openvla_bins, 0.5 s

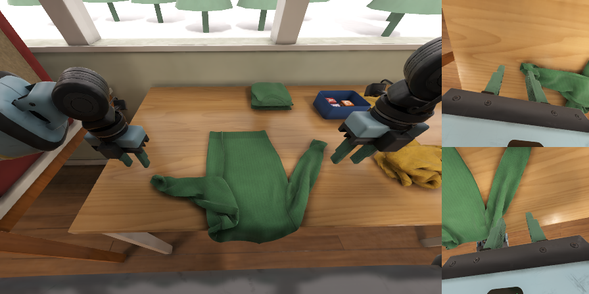R 307 27 359, -1 65 76, 100 0 1, 40. L -236 43 415, 0 65 76, 100 5 -5, 41. Base. Head -1 50. Camera 423, 0 -65 -76

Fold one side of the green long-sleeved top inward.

128 128 128 128 128 128 92 150 161 147 128 150 156 95 128 128 128 128 128
